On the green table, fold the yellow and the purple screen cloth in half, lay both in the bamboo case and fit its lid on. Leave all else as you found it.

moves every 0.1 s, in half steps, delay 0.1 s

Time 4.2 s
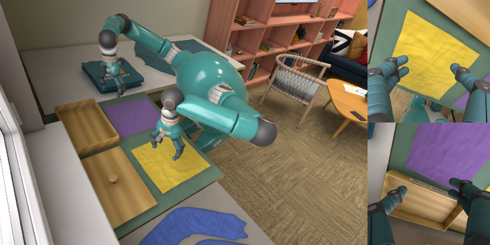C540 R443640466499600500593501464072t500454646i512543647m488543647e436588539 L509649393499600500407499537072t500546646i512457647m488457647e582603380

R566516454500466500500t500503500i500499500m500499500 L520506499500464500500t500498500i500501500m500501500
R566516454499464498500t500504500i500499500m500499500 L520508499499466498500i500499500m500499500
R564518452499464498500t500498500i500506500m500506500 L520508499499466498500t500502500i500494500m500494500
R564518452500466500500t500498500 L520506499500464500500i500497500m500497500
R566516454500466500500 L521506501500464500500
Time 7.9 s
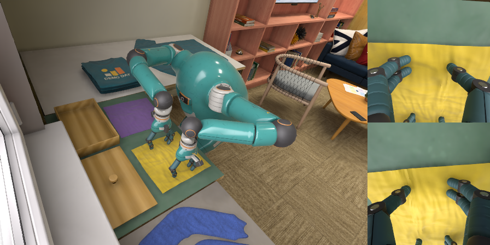C540 R501673425501600500580499560058t500463646i512539647m488537647e464608489 L527673390500600500420500440058t500539646i512464647m488464647e601607386

R499506498t500513499i500502499m500487499 L503506500i500513500m500513500
R500506500t500501500m500487500 Li500513500m500513500
Rm500487499 Li500513499m500513499
Rt500506499i500495500m500496499 L496506495t500494499i500504498m500505498
Rt500516496i500488499m500491497 L496504495t500484498i500510497m500509497
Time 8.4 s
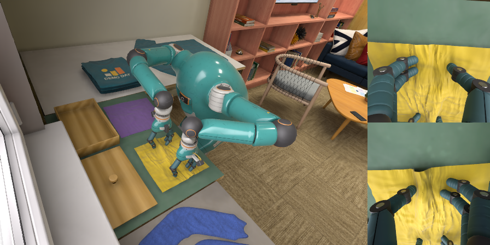C540 R502673425501600500580499561048t500468646i512539646m488527647e464608489 L528672390501600501420502440048t500541646i512477647m488477647e601607386

Rt500523493i500483498m500485495 L499504498t500476495i500514495m500513495
Rt500522492i500483497m500483495 L503504500t500476494i500515495m500514495
Rt500515494i500483497m500486496 L503504500t500481495i500514496m500513496
Rt500510497i500487497m500490498 Lt500488497i500511497m500511498
Rt500507499i500491498m500492499 Lt500492499i500509499m500509499
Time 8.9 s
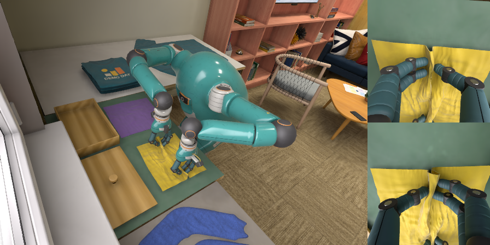C540 R501674425501600500580499560003t500495638i512519643m488510642e464608489 L528673390501600501420501440002t500513640i512495641m488493641e601607386

Rt500506500i500493499m500493499 Lt500507506i500492505m500493505
Rt500506499i500494499m500491498 Lt500510506
Rt500507498i500494499m500490497 L500502500t500500502i500498502m500499502
Rt500508497i500493498m500489496 Lt500489496i500509497m500509497
Rt500509496m500488495 Lt500484493i500514494m500514494
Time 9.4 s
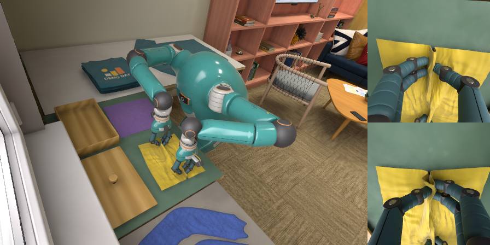C540 R501674425500600500580500560000t500497640i512513643m488509644e464608489 L528673390501600501420501440004t500514643i512492645m488492645e601607386

R500502500i500493498 Li500512495
R500504500t500509496m500488495 L500504500t500491496i500509497m500507497
R500506500 Lt500494498i500506498m500505498
Rt500508497i500494498m500488496 L499506498t500496499i500505499m500504499
Rt500507497m500489496 Lt500497500i500503500m500503500
R500508500t500506498i500495499m500490497 Lt500499500i500502500m500502500
R500508500t500505498i500496499m500491497 Lt500500501m500501500
Rt500504499i500497499m500492497 Lt500501501i500501501m500500501
Rt500502500i500498500m500493498 Lt500503501i500500501m500499501
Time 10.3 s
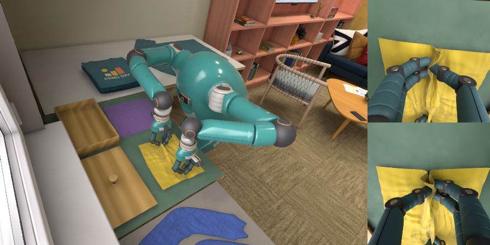C540 R501673425501600500580500560000t500497641i512513644m488509645e464608489 L528673390501600500420501440000t500510643i512496645m488496645e601607386

Rt500500501i500500501m500495499 L499502498t500503501i500498501m500497501
Ri500501500m500496499 L499492498502500499500t500506502i500492502m500491502
Rt500499502m500497500 L495486497t500509502i500486502m500485502
Rt500498502i500502501m500498500 L492488494502500499500t500509502i500485501m500486501
Rt500497502i500503501m500499500 L491494492503500497500
L491498492m500495500
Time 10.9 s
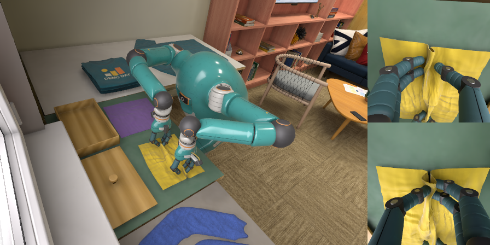C540 R501673425501600500580499560000t500495643i512514645m488508645e464608489 L526671389503600502420503440022t500521646i512481647m488481647e599607385

Rt500498501m500500501 L491502492500500497500i500498500
Rt500497501 L492504494
Ri500503501 L493506495
L496510495
Ri500503501m500501501 L497512497
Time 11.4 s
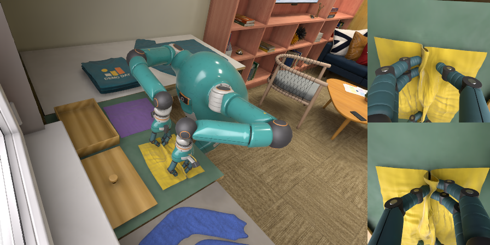C540 R501673425501600500580499560001t500494644i512515645m488508645e464608489 L525672388504600502420505440025t500522646i512479647m488479647e596607384

L499510498
L500510500
Lt500502500
Lt500503501
hold
Lt500504501
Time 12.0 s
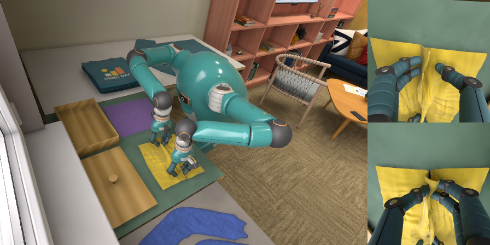C540 R501673425501600500580499560001t500493644i512515645m488508645e464608489 L524673387503600502420503440024t500520645i512479647m488479647e596607384

L505506503t500498501i500505500m500505500
L509506508
L513506510503500497500i500505500m500505500
L515508511t500501500i500505500m500505500
L512508508t500494498i500503499m500503499
L508508506t500484495i500508497m500508497
